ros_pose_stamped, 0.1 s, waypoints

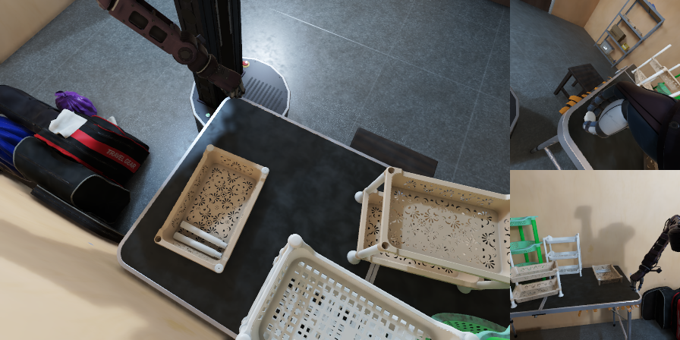R 185 -336 752, 7 4 -100, 95 31 8, 16, tips 13 24 105, 20 52 105, 5 52 106, -8 35 50, -18 34 46. Camera 506 -802 1475, -18 35 -92, 88 48 1
pose: {position: {x: 0.1852, y: -0.3364, z: 0.7519}, orientation: {x: 0.588, y: 0.808, z: 0.035, w: 0.017}}
gripper: {position: 0.0161}
thumb: {thumb_x: 0.0129, thumb_y: 0.0236, thumb_z: 0.1047}
index: {index_x: 0.0195, index_y: 0.0522, index_z: 0.1052}
middle: {middle_x: 0.0055, middle_y: 0.0523, middle_z: 0.1056}
ring: {ring_x: -0.0083, ring_y: 0.0345, ring_z: 0.0501}
little: {little_x: -0.0184, little_y: 0.0339, little_z: 0.0462}

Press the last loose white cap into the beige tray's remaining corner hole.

pose: {position: {x: 0.1909, y: -0.4083, z: 0.7708}, orientation: {x: 0.704, y: 0.708, z: 0.049, w: 0.020}}
gripper: {position: 0.0011}
thumb: {thumb_x: 0.0119, thumb_y: 0.0271, thumb_z: 0.1037}
index: {index_x: 0.0193, index_y: 0.0509, index_z: 0.1044}
middle: {middle_x: 0.0054, middle_y: 0.0503, middle_z: 0.1050}
ring: {ring_x: -0.0083, ring_y: 0.0336, ring_z: 0.0508}
little: {little_x: -0.0179, little_y: 0.0334, little_z: 0.0456}
